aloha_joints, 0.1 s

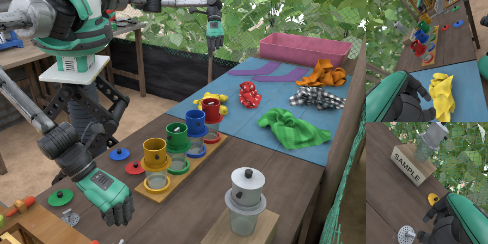R joints 62 112 -97 91 120 -17 -22, 289 -668 114, 0 0 -100, 95 -32 0, 8, tips 15 30 125, 15 63 126, 7 43 74, -10 40 66, -21 39 60. L joints 73 52 -67 84 110 -77 -63, 507 196 221, 0 0 -100, 0 100 0, 5, tips 15 -32 124, 15 -61 125, 6 -44 74, -10 -40 66, -21 -39 60. Torso joints 297. Base. Camera 470 -1146 649, -6 86 -51, 100 6 -1
[1.274, 0.912, -1.171, 1.474, 1.912, -1.339, -1.108, 0.05, 0.015, -0.032, 0.124, 0.015, -0.061, 0.125, 0.006, -0.044, 0.074, -0.010, -0.040, 0.066, -0.021, -0.039, 0.060, 1.082, 1.953, -1.693, 1.581, 2.096, -0.305, -0.386, 0.08, 0.015, 0.030, 0.125, 0.015, 0.063, 0.126, 0.007, 0.043, 0.074, -0.010, 0.040, 0.066, -0.021, 0.039, 0.060, 0.297, 0.000, 0.000, 0.000]

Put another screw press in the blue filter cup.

[1.274, 0.912, -1.171, 1.472, 1.912, -1.340, -1.110, 0.05, 0.015, -0.033, 0.124, 0.015, -0.062, 0.125, 0.006, -0.044, 0.074, -0.010, -0.040, 0.066, -0.021, -0.039, 0.060, 1.276, 1.890, -1.921, 1.475, 2.268, -0.293, -0.647, 0.08, 0.015, 0.031, 0.125, 0.015, 0.062, 0.126, 0.006, 0.043, 0.074, -0.010, 0.040, 0.066, -0.021, 0.039, 0.060, 0.297, 0.000, 0.000, 0.000]
